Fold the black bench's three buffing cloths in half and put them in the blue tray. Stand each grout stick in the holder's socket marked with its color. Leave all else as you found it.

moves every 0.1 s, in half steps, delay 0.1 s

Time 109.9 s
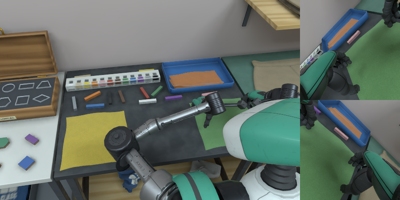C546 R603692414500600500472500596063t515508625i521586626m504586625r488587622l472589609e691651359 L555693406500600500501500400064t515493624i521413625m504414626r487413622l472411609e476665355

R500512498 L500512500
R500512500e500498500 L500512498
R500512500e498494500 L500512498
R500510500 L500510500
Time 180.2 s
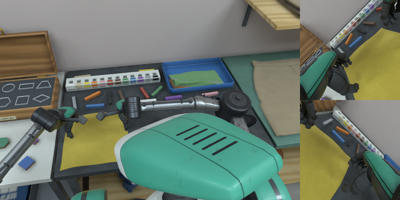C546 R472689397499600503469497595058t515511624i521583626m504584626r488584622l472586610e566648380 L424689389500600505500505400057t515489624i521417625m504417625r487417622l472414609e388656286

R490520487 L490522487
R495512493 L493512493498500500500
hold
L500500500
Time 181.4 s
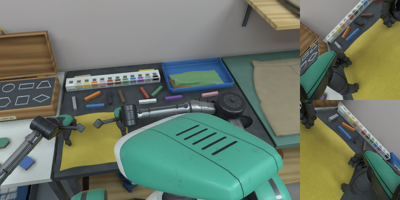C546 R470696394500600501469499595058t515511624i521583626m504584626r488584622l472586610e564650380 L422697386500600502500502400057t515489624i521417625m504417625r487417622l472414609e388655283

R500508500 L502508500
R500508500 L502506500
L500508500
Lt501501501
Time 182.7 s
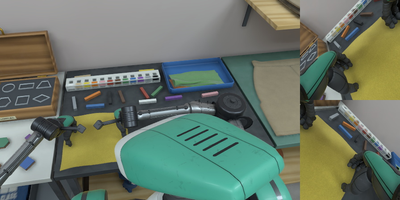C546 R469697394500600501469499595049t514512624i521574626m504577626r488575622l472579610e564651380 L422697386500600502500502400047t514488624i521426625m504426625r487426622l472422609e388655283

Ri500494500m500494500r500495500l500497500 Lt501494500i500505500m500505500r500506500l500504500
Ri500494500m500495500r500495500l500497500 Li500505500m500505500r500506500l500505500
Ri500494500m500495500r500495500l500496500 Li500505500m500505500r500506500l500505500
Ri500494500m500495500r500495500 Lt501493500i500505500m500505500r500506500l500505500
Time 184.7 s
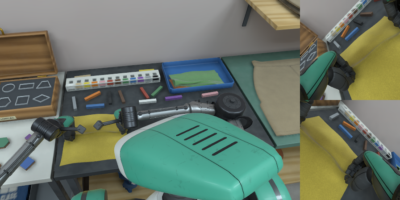C546 R469697394500600501469499595000t516534622i520548623m505547623r488548622l472550609e564652380 L422698386500600502500502400000t515464621i521456623m504457622r487453622l472451610e388655283

Rt503529487i498482492m501490497 Lt504472487
Rt503531486i497480491
Rt504532485
Rt503533485 Lm501504498
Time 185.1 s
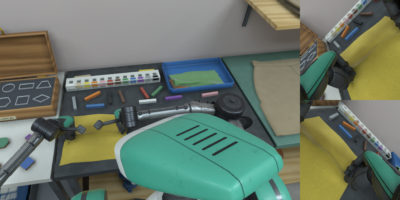C546 R470697394500600501469499595000t516532623i521546624m506544624r488547622l472549609e564652380 L422698386500600503500503400000t514461621i521456623m504459622r487453622l472451610e388655283

Rt503534485m499492495 Lt505474487
hold
hold
Rt503535484
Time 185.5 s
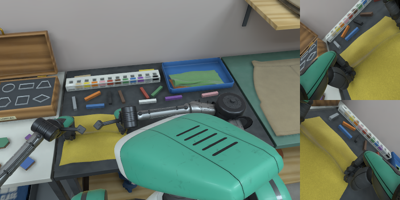C546 R469697394500600501469499595000t516533623i521546624m505544624r488547622l472549609e564652380 L422698386500600503500503400000t514460621i521455624m504459622r487453622l472451610e388655283

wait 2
L500496500t505477489i497515492m501502498r500499500l500499500
L500490500t503493498i500495501m499489503r500491501l497490502
L500484502498500500500t501519503i501475503m499467504r498475502l498471502
L500482502t500529503i500463501m499462504r498463501l500468500
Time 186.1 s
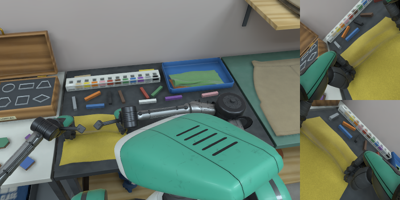C546 R469697394500600501469499595000t516533623i521546624m505544624r488547622l472549609e564652380 L422697386500600502500502400000t516459621i522450625m504452624r487447622l470444611e388655282

L498484502t499531503i500472500m500475500r500474499l503475498
L500486500i499483499m501485499r502487498
Lt500507500m500493499r502496498l502495498
L500496502l501498499
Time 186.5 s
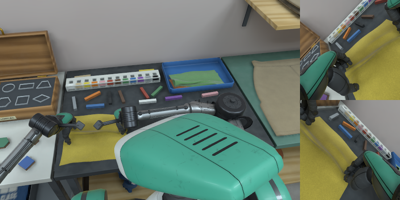C546 R469697394500600501469499595000t516533623i521546624m505544624r488547622l472549609e564652380 L422693386500600502500502400059t515491624i522417626m504418626r487416622l472414610e388655283

hold
L501500504
L501500504
hold
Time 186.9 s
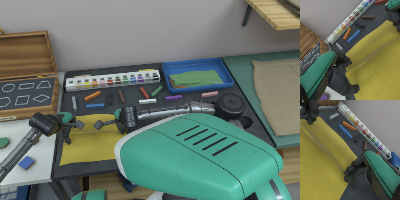C546 R470697394500600501469499595000t516533623i521546624m505544624r488547622l472549609e564652380 L422693387500600502500502400062t515492624i521415626m504415626r487414621l473412609e388655284

R500504502 L500500502
L501500504
hold
hold
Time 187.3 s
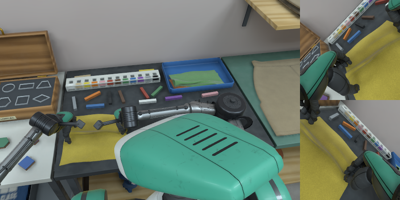C546 R470697394500600501469499595000t516533623i522546624m505544624r488547622l472549609e564652380 L422693387500600502500502400062t515492624i521415626m504415626r487414621l473412609e388656285

L500498502
L501498504
hold
hold
L500504502
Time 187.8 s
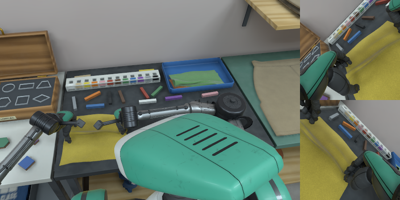C546 R470697394500600501469499595000t516533623i522546624m505545624r488547622l472549609e564652380 L422693388500600502500502400062t515492624i521415626m504415626r487414621l473412609e388656285

L500508502
L500512500
L498514500
L498514500
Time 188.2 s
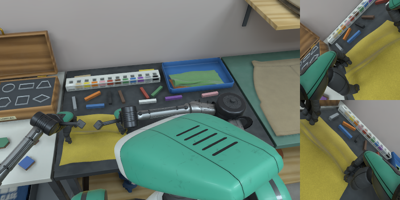C546 R470697394500600501469499595000t516533623i522546624m505545624r488547622l472549609e564652380 L422695388500600502500502400062t515492624i521415626m504415626r487414621l473412609e388656285

L500512500
L500510500
L500508502
L500508502
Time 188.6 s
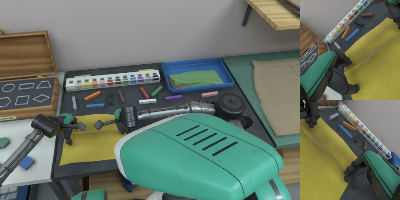C546 R470697394500600501469499595000t516533623i522547624m505545624r488547622l472549609e564652380 L422697388500600502500502400062t515492624i521415626m504415626r487414621l473412609e388656285

L500508500
hold
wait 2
Lt500494500i500504499m500506499r500506500l500506500
Li500509499m500511499r500511500l500511500
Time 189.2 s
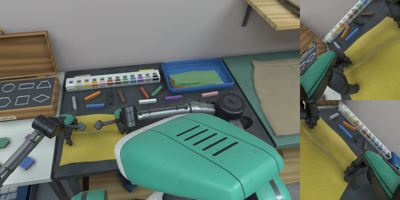C546 R470697394500600501469499595000t516533623i522547624m505545624r488547622l472549609e564652380 L422698388500600501500501400061t515491624i521415626m504415626r487414621l473412609e388656285

Li500506500m500505500r500505500l500506500
Li500505500m500504500r500505500l500504500
Li500503500m500502500
Lt500499500m500503500
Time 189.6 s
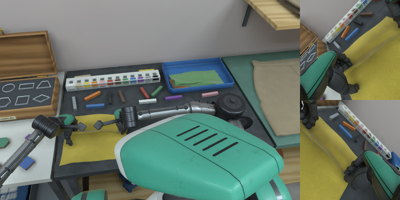C546 R470697394500600501469499595000t516533623i522547624m505545624r488547622l472549609e564652380 L422698388500600501500501400052t515490624i521423625m504423625r487422621l473421609e388656285

Lt501484499i500507499m500503500r500505500l500505500
Lt502469495i499514498m500506499
Lt503457489i499519495m500510497r500504500l500504500
Lt503468490i499516496m500511497r500506500l500506500
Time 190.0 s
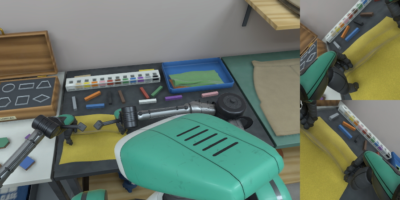C546 R470697394500600501469499595000t516533623i522547624m505545624r488547622l472549609e564652380 L422698388500600501500501400024t516471622i521435624m504429624r487429621l473427609e388657285

L500500502500500500500t501491497i500508498m500509499r500509500l500509500
Lt497531508i501481504m500491503r500495500l500495500
Lt497538509i501477504r500491500
Lt498527506i501482503
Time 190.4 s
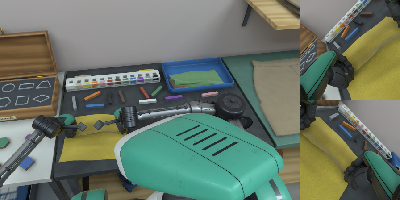C546 R470697394500600501469499595000t516533623i522547624m505545624r488547622l472549609e564652380 L422698388500600501500501400006t517459619i520440623m504436624r487434622l472432610e388657285

Lt500510501m500495500
Li500502500
R500500500 L500500500t500504500
Li500503499
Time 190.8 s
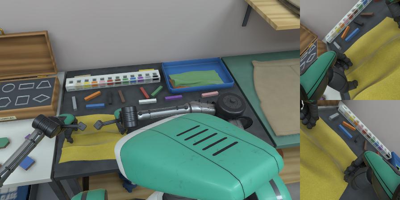C546 R470697394500600501469499595000t516533623i522547624m505545624r488547622l472549609e564651380 L422698388500600501500501400042t515481624i521424626m504425625r487425622l472424609e388657285

Lm500501500
L500500500t500501500i500501500
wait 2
Lt500499500
hold
Lt500499500i500498500m500498501r500499500l500498500
R498496500 L500502500
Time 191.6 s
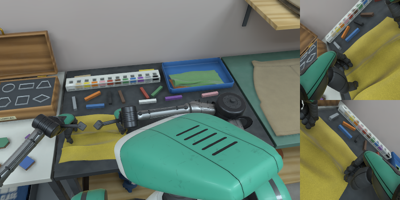C546 R470697394500600501469499595000t517534623i522547625m505545624r488547622l472549609e564651380 L422697388500600501500501400042t515483625i521426626m504426625r487425622l472424609e388657285

R498492500 L500504500502500500500
R498488498 L500506500
R498486498
R496482501
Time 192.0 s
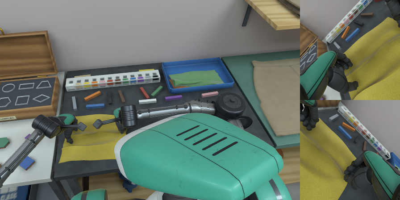C546 R469695394500600501469499595000t517534623i522547625m505544624r488547622l472549609e564651380 L422698388500600502500502400044t515483624i521424626m504424626r487424622l472422609e388657285

R494478501
R494474499 Lt500498500
R494472499
R492470501
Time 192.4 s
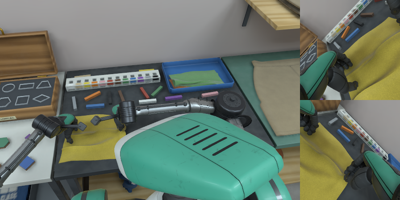C546 R468689394500600501469499595000t517534623i522547625m505544624r488547622l472549609e562648380 L422698388500600502500502400044t515483624i521424626m504424626r487424622l472422609e388657285

R492468501
R494470499 Lt501497500
R494470499
R494472501e494482497
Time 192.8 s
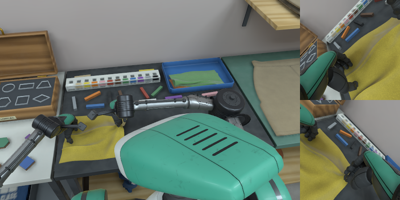C546 R467684394500600501469499595000t517534623i522547625m505544624r488547622l472549609e561646379 L422698388500600502500502400044t515483624i521424626m504424626r487424622l472422609e388657285

R494476501e496482497
R496480501
R496484501 Lt501496500
R498490500
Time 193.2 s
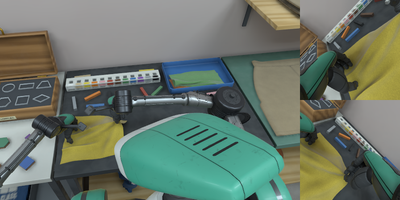C546 R466678393500600501469499595000t517534623i522547625m505544624r488547622l472549609e559643379 L422698388500600502500502400044t515483624i521424626m504424626r487424622l472422609e388656285

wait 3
Lt501496499
hold
R500502502
hold
R500502502 Lt501495500
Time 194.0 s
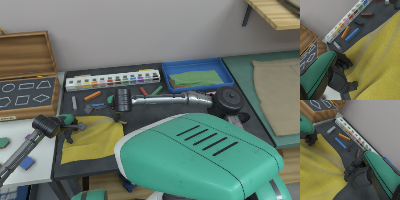C546 R466678393500600501469499595000t517534623i522547625m505544624r488547622l472549609e559643379 L422698388500600502500502400044t515483624i521424626m504424626r487424622l472422609e388656285

Lm500500499
hold
hold
hold
Lt501495500
hold
hold
hold
hold
hold
hold
hold
hold
hold
hold
Lt501494500
hold
hold
hold
Lt501495499
hold
hold
hold
hold
hold
hold
hold
hold
hold
hold
hold
Lt501494500
hold
hold
hold
Lt502494499
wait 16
Lt501494500
hold
hold
hold
Lt501494499
hold
hold
hold
hold
hold
hold
hold
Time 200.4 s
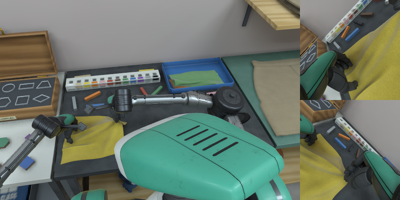C546 R466678394500600501469499595000t517534623i522548625m505544624r488547622l472549609e559643379 L422698388500600501500501400043t515482624i521424626m504424625r487424622l472422609e388656285

hold
hold
hold
hold
hold
hold
hold
hold
hold
Lt502494500
hold
hold
hold
hold
hold
Lt501495499
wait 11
Lt501498500i500505500m500504501r500505500l500503500
L500506502t500499500l500504500
L500508502i500506500m500505500r500505500l500504500
Lt500499500i500506500m500506500r500505500l500504500
